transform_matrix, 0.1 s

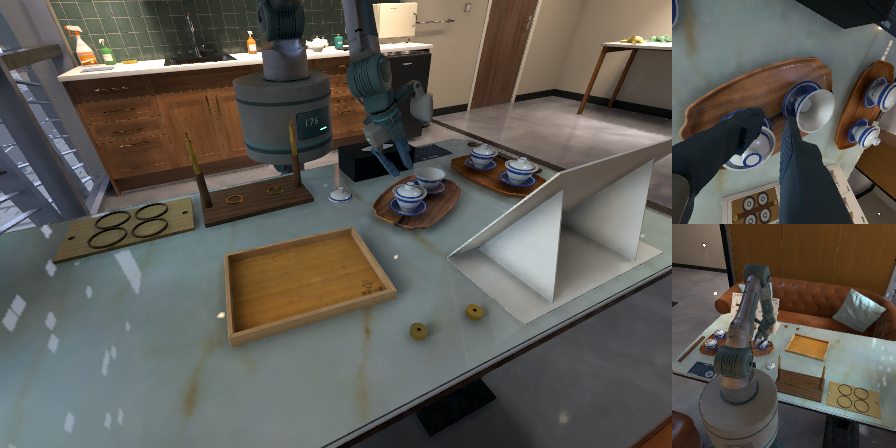R 571 -44 851, 20 40 -89, 39 80 45, 25. Base. Camera 988 -703 1187, -60 57 -56, 71 71 -3
matrix: -0.898 0.393 0.197 0.571 0.439 0.802 0.404 -0.044 0.001 0.449 -0.894 0.851; gripper: 0.025
base: 0.000 0.000 0.000

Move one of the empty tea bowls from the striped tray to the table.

matrix: -0.872 0.430 0.232 0.573 0.489 0.768 0.415 -0.010 0.001 0.475 -0.880 0.843
